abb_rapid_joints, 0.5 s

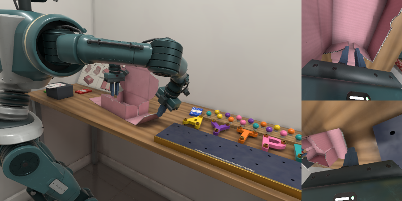R joints 92 64 -112 95 115 -58 21, 456 -283 63, 2 44 -90, -4 -90 -44, 0. L joints 83 25 -95 95 84 -82 -23, 452 66 73, 0 -1 -100, -100 6 0, 19. Torso joints 400. Base. Camera -203 -842 408, 69 65 -31, 70 -71 7
T_ROB_R: MoveAbsJ [91.8,64.2,-111.8,94.8,115.0,-57.8,21.3], vmax, fine, tool0;
T_ROB_R: g_MoveTo 0.0;
T_ROB_L: MoveAbsJ [83.3,25.0,-95.0,94.8,83.8,-82.4,-22.8], vmax, fine, tool0;
T_ROB_L: g_MoveTo 19.2;
Set_torso [400.3];
Set_base [0.0,0.0,0.0];

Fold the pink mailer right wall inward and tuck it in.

T_ROB_R: MoveAbsJ [92.3,65.0,-110.6,102.2,111.2,-50.4,29.1], vmax, fine, tool0;
T_ROB_R: g_MoveTo 35.3;
T_ROB_L: MoveAbsJ [82.3,25.1,-95.9,94.4,82.8,-81.6,-23.1], vmax, fine, tool0;
T_ROB_L: g_MoveTo 22.2;
Set_torso [399.4];
